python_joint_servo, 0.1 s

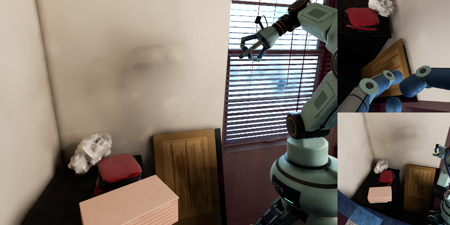R joints 113 -49 115 63 98 29, 200 -139 555, 69 -41 -60, -50 -86 0, 10, tips 0 5 145, 15 8 111, -15 8 112. Torso joints 206. Camera 702 570 492, -22 -95 -22, -97 23 -2
arm.servo_j([1.980, -0.858, 2.005, 1.099, 1.710, 0.506])
arm.gripper.move(0.010)
arm.move_thumb(0.000, 0.005, 0.145)
arm.move_index(0.015, 0.008, 0.111)
arm.move_middle(-0.015, 0.008, 0.112)
torso.move(0.206)

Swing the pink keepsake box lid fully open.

arm.move_thumb(0.000, 0.000, 0.146)
arm.move_index(0.017, 0.010, 0.109)
arm.move_middle(-0.017, 0.010, 0.109)
